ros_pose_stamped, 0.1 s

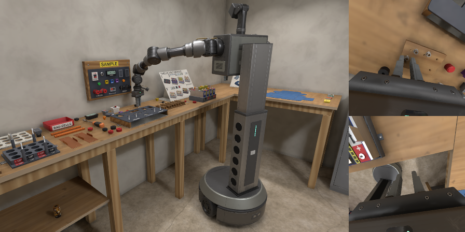R 500 -290 1032, 0 0 -100, 38 -92 0, 27. L 493 634 886, 0 0 -100, -58 81 0, 17. Base. Camera -1140 1154 1321, 84 -44 -30, -46 -89 0
right_pose: {position: {x: 0.5001, y: -0.2902, z: 1.0325}, orientation: {x: -0.981, y: -0.194, z: 0.001, w: 0.000}}
right_gripper: {position: 0.0268}
left_pose: {position: {x: 0.4932, y: 0.6337, z: 0.8857}, orientation: {x: 0.304, y: -0.953, z: 0.001, w: 0.002}}
left_gripper: {position: 0.0171}
base: {forward: 0.0000, left: 0.0000, turn_left: 0.000}

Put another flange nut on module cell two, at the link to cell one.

right_pose: {position: {x: 0.5007, y: -0.2901, z: 1.0327}, orientation: {x: -0.981, y: -0.194, z: 0.000, w: 0.001}}
left_pose: {position: {x: 0.4943, y: 0.6337, z: 0.8765}, orientation: {x: 0.304, y: -0.953, z: 0.001, w: 0.001}}
